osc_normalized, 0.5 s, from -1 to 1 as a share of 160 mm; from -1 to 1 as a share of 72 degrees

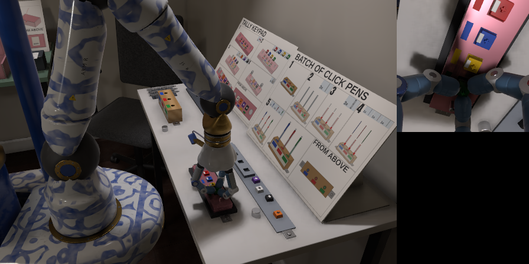R 363 69 27, 1 0 -100, 99 14 1, 12, tips 0 -13 131, 13 7 132, -12 7 132. Camera 306 -586 596, 2 86 -52, 100 -3 -2

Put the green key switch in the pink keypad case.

[0.000, 0.000, 0.055, 0.000, 0.000, 0.000, 1.00, 0.000, 0.000, 0.000, 0.000, 0.000, 0.000, 0.000, 0.000, 0.000]
